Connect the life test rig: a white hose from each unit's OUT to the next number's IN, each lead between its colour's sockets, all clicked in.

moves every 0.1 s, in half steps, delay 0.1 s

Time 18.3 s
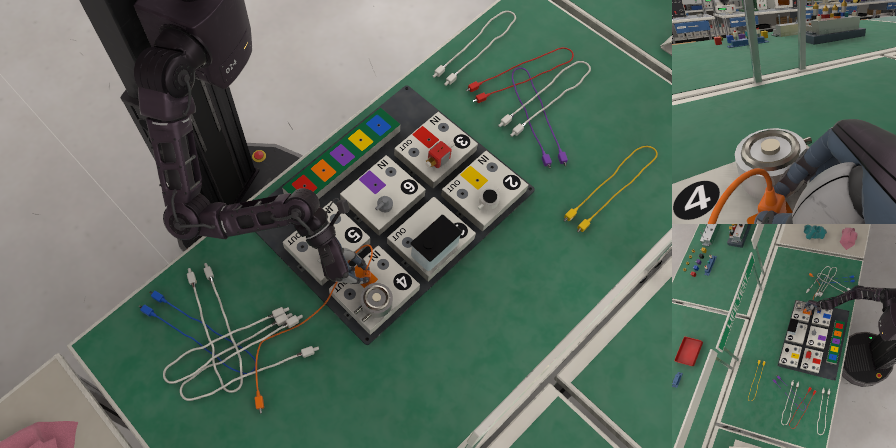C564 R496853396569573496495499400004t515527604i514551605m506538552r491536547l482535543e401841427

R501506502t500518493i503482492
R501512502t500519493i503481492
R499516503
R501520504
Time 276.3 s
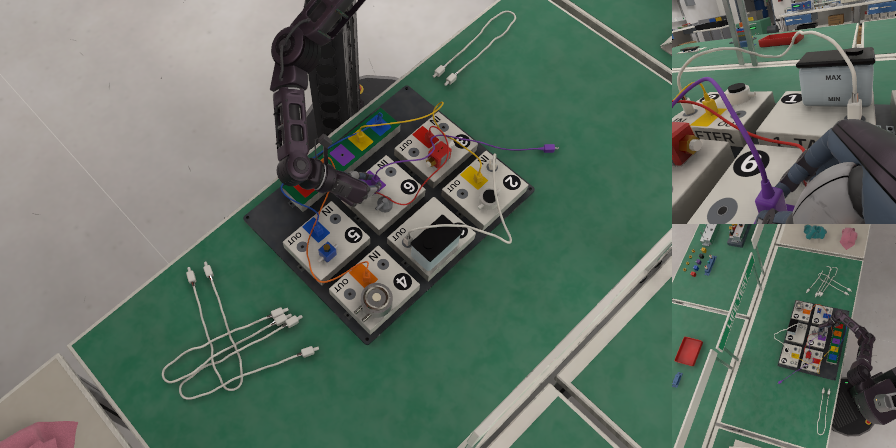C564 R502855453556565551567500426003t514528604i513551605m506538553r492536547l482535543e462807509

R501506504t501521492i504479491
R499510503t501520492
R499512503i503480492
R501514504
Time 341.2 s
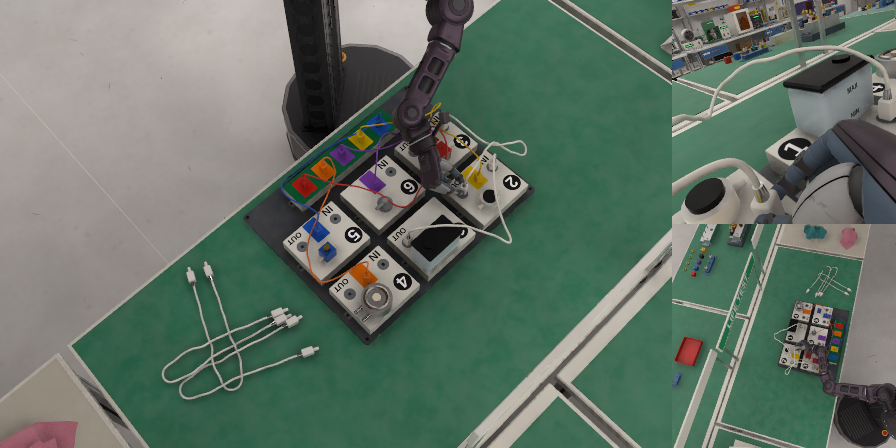C564 R551855447578558475469500405005t514525605i515549606m505538553r492536547l482535543e548810538

R499506503t500519494i502481492
R499512503t500519493
R501514502
R502516503
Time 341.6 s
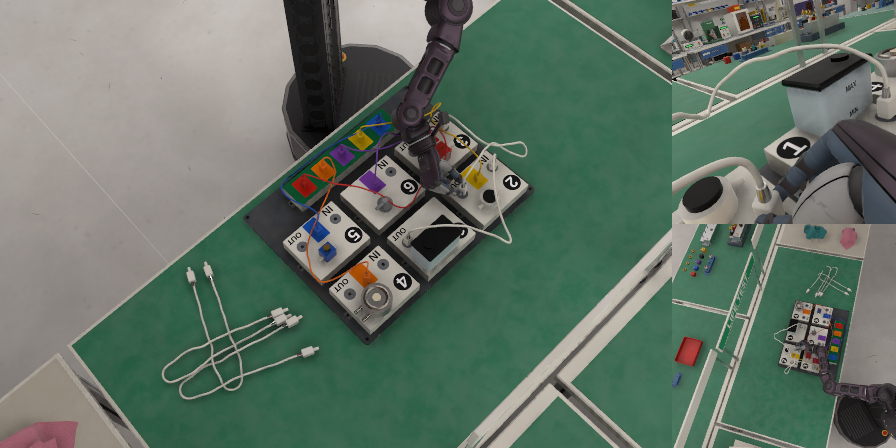C564 R551855447578557475469499405005t514526604i513548606m505538553r492536547l482535543e547811538

R502516503
R502518503
R504516502
hold
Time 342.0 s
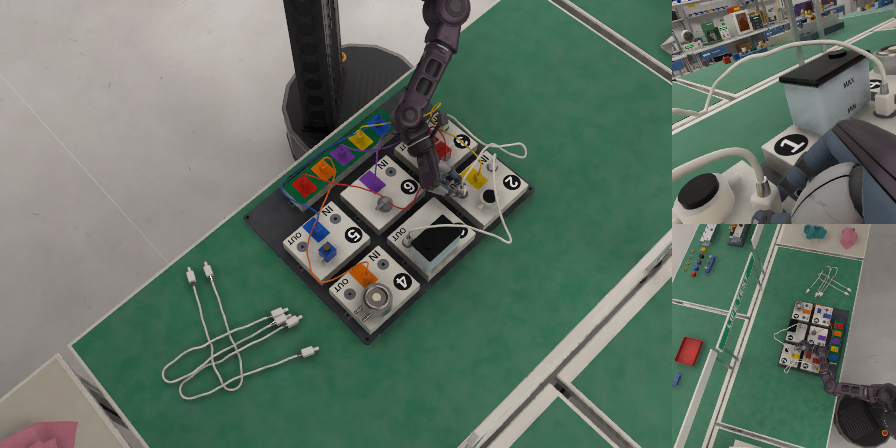C564 R550857447578557474469499405004t518526604i513549606m505538553r492536547l482535543e546811538

hold
hold
R502504503t496516495i503482493
R499498503t498507498i501492497
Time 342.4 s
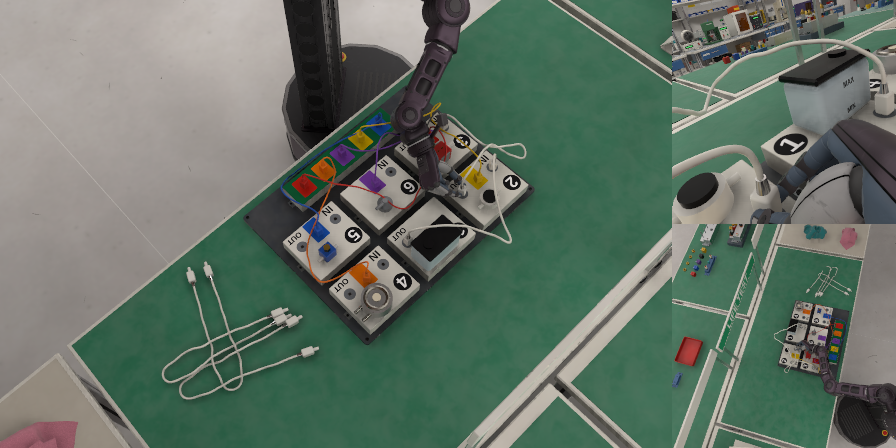C564 R550857447578557474469499405004t518527604i513549606m505538553r492536547l482535543e546812538

R500498500t500499500i500501500
R501496502t501498500i500502500
R502478503t500496500i499505500
R504462502
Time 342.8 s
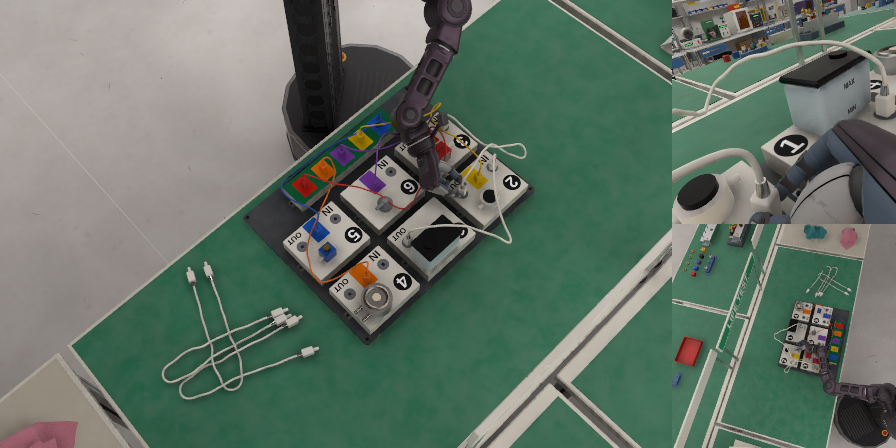C564 R550855447578558475469500405008t518523604i513551606m505538553r492536547l482535543e547811539

R504468502
Ri500504500m500500501r500499501l500500501
Rt497502500i500502500m500500503r500500503
Rt496502500m500499504r500499504l500498504
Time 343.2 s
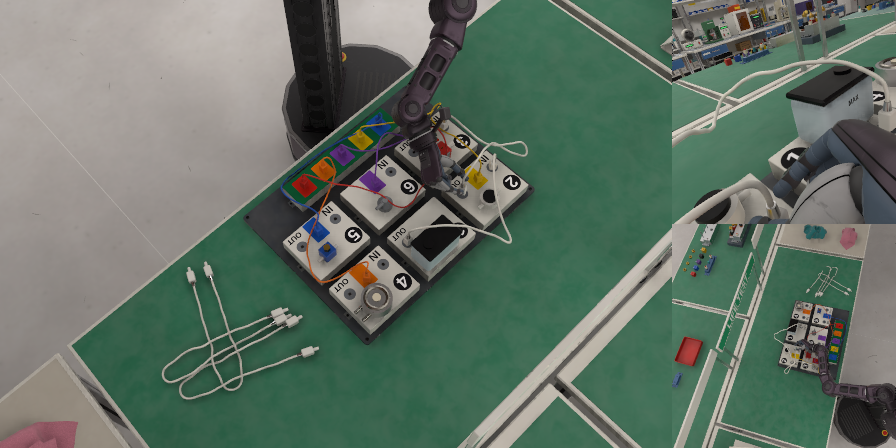C564 R551851447578558475469500405012t517522604i513556606m505538554r492536548l481535543e549809539

R498498501m500499506r500497504l500499503
Rt498500500r500498505l501498505
Rt499500500m500501503
Rt499500500m500500502r500501503l501499503
